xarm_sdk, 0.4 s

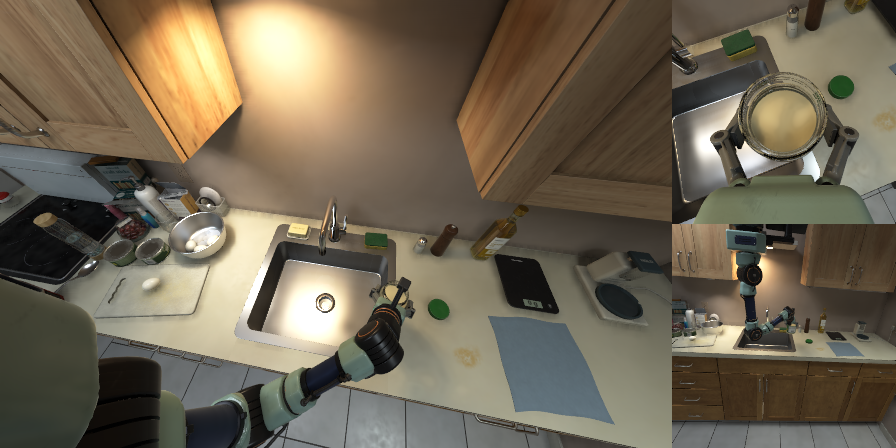R 313 328 187, 25 70 -67, 94 -34 0, 83. Base. Camera 188 74 825, -10 60 -79, 99 16 0
arm.set_servo_cartesian([313.1, 328.0, 187.4, -179.9, -47.6, 70.3])
arm.set_gripper_position(734)
base.move(0.0, 0.0, 0.0)

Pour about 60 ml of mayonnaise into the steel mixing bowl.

arm.set_servo_cartesian([312.6, 327.9, 188.9, -179.9, -47.6, 70.3])
arm.set_gripper_position(513)
base.move(-87.7, 0.8, 0.1)
